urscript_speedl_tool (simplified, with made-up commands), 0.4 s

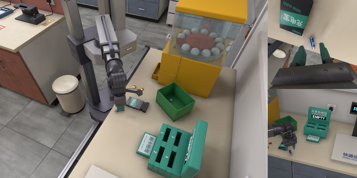R -67 737 551, 0 100 0, 20 0 -98, 42. Camera 1615, 1 75 67, 100 -1 0

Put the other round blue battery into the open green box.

speedl(in_tool([0.000, 0.000, 0.029, 0.00, 0.00, 0.00]), a=5)
rq_move(141)
